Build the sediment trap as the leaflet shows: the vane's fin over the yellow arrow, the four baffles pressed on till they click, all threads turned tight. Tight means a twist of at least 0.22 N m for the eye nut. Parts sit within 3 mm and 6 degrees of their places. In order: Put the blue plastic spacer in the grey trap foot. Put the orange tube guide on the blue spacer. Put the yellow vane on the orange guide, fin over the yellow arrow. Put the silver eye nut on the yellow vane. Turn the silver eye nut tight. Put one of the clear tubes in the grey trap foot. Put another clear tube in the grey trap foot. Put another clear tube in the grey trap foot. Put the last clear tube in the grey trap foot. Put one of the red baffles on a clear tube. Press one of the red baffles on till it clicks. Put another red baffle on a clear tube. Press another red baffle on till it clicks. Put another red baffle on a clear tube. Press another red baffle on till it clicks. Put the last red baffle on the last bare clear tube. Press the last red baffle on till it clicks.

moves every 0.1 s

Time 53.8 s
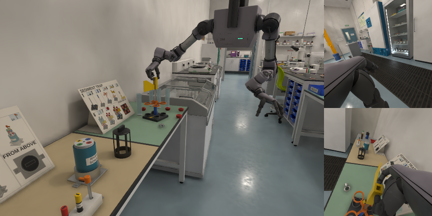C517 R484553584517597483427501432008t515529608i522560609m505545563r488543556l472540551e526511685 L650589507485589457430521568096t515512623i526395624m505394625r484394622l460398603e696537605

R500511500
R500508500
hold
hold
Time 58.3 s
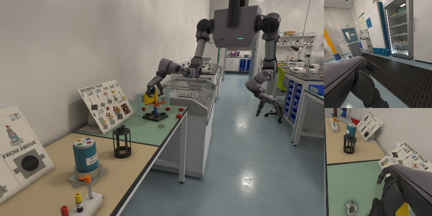C517 R487575543512599494405510470023t516520608i523572610m505544574r489540566l473537559e560538613 L650589506486589456429522568096t515512623i526395624m505394625r484394622l460398603e695537605

R515550479498516502500
R518554493496516503500
R519555503494516503500
R518551509492515503500
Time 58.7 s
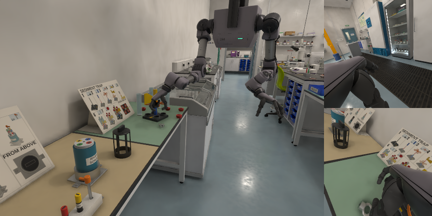C517 R493596539507599487401506492023t516520608i523572610m505544574r489540566l473537559e567538609 L650589507485589457430521568096t515512623i526395624m505394625r484394622l460398603e695537605

R514540509491513502500
R509527507491510502500
R505515503493506502500
R502508501
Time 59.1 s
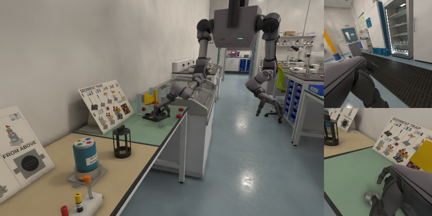C517 R497608541501597475400503506023t516520608i523572610m505544574r489540566l473537559e571540613 L650589507485589457430521568096t515512623i526395624m505394625r484394622l460398603e696537605

R501503500499501500500
R499500500
hold
hold
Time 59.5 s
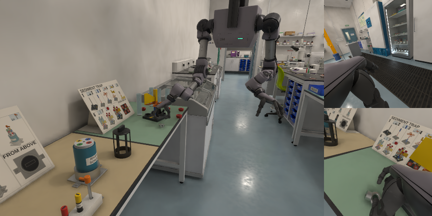C517 R497609541501597474400503507023t516520608i523572610m505544574r489540566l473537559e571540613 L650589507485589457430521568096t515512623i526395624m505394625r484394622l460398603e696537605

R500509498
R500518496500501500500t500502500i500498500
R500524495t500506500i500495500
R500524494
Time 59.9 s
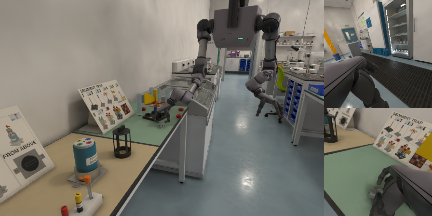C517 R497617540501597474400503508018t516524608i523569610m505544574r489540566l473537559e568538610 L650589507485589457430521568096t515512623i526395624m505394625r484394622l460398603e696537605

R501520495i500495500
R501512496t500501500i500495500
Ri500495500
R500502500t500501500i500495500
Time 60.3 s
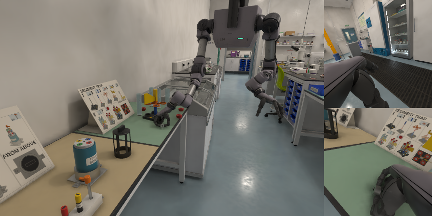C517 R497621538501597474400503508013t516526608i522563610m505544574r489540566l473537559e565536606 L650589507485589457430521568096t515512623i526395624m505394625r484394622l460398603e696537605

Rt500503500i500495500
Rt500504500i500495500
Rt500501499i500498499
Rt501505498i500496497m500500498r500500498l500500498
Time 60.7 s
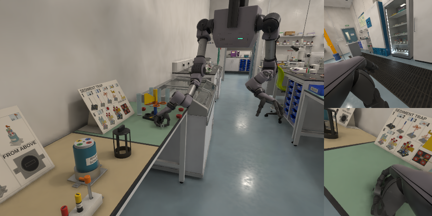C517 R497621538501597474400503508011t515527609i522561610m505544574r489540566l473537559e565536606 L650589507485589457430521568096t515512623i526395624m505394625r484394622l460398603e696537605

R500499500t501508496i500493495m500500497r500500497
R499494500502499500500m500500497l500500497
R498487499505499501500t501509497i499492497m500500497r500500497
R494480498511498502500m500500497r500500497l500500498
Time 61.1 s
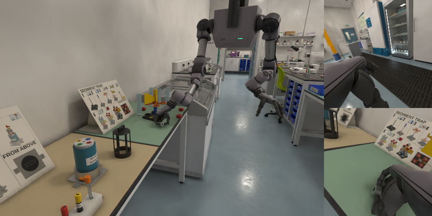C517 R497618539500598479400502507009t515528608i522560609m505544570r489540562l473537556e566536606 L650589507485589457430521568096t515512623i526395624m505394625r484394622l460398603e696537605

R489474499516497503500m500500497l500500498
R483470500519496503500m500500497r500500497l500500498
R481467501520496503500
R480467502519496503500m500500497r500501497l500501498
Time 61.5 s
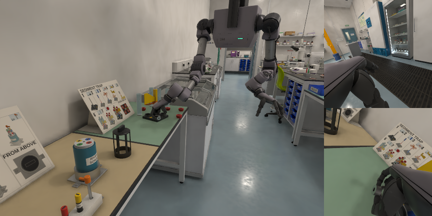C517 R490606540497600505400497501009t515528608i522560609m505544567r489540559l473537554e563533600 L650589507485589457430521568096t515512623i526395624m505394625r484394622l460398603e696537605

R480466503519496504500
R480465505520496504500m500500497l500501498
R481465507520496505500m500501498r500501499
R483466508519496505500
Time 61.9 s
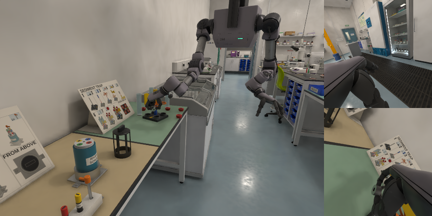C517 R482591543489594531401491494009t515528608i522560609m505544564r488541557l473539552e558528594 L650589506485589457430521568096t515512623i526395624m505394625r484394622l460398603e696537605

R486468511519497505500m500501499r500501499l500501499
R488468513519497505500
R491470515519497505500
R495472518519497506500
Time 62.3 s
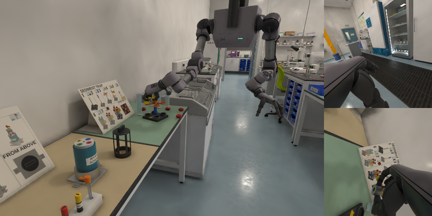C517 R477578550481582555402487486009t515528608i522560609m505545563r488542556l472539551e556526592 L650589507485589457430521568096t515512623i526395624m505394625r484394622l460398603e696537605

R498473520519497506500
R501476522519497506500
R503478523519497506500
R504480525519497506500
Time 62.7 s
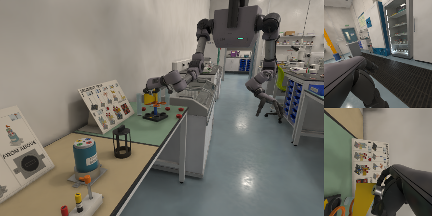C517 R477567560472562573404483477009t515528608i522560609m505545563r488542556l472539551e559529596 L650589507485589457430521568096t515512623i526395624m505394625r484394622l460398603e696537605

R506482527519497507500
R507484527518497507500
R508486527519497507500
R508488527519497507500
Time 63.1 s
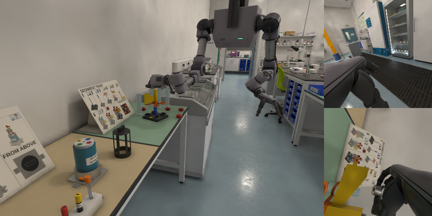C517 R480559571463538585407481468009t515528608i522560609m505545563r488542556l472539551e563535604 L650589507485589457430521568096t515512623i526395624m505394625r484394622l460398603e696537605

R508490527519497507500
R508493525518497508500
R507496524518497508500
R506500521517498508500
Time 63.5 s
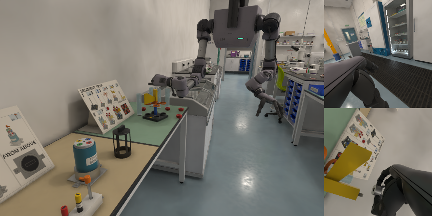C517 R483555582456511589411480459009t515528608i522560609m505545563r488542556l472539551e568540614 L650589507485589457430521568096t515512623i526395624m505394625r484394622l460398603e696537605

R505504517516498507500
R503508509512498505500
R502509504508499504500
R500506501t503509497r500501500l500501500
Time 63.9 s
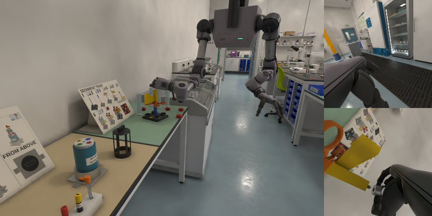C517 R484558585454494589413481454009t515528608i522560609m505545563r488542556l472539551e568541619 L650589507485589457430521568096t515512623i526395624m505394625r484394622l460398603e696537605

R499503500501500501500
R500501500
hold
hold
hold
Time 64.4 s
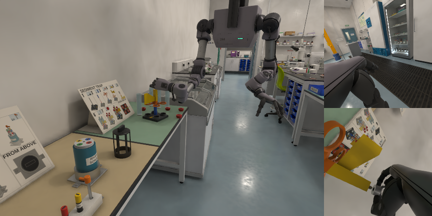C517 R484558585454493589413481454009t516528609i522560609m505545563r488543556l472540551e567541619 L650589507485589457430521568096t515512623i526395624m505394625r484394622l460398603e696537605

R499500501497500500500
R499501502493500500500
R499503502
R500505501
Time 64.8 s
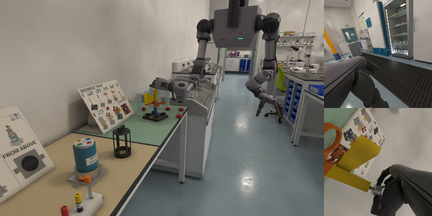C517 R484559586454499589413478455009t516528609i522560609m505545563r488543556l472540551e568541619 L650589507485589457430521568096t515512623i526395624m505394625r484394622l460398603e696537605

R500506500
R500506500
R500505500
R500503500
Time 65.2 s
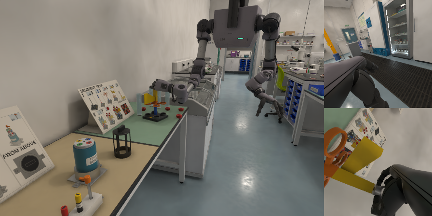C517 R484561586454499589413478455009t516528608i522560609m505545563r488543556l472540551e567541619 L650589507485589457430521568096t515512623i526395624m505394625r484394622l460398603e696537605

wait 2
R500500500t501505498i500496498
R500499500t501500500i500499500
Rt500499500i500501500
Rt500499500
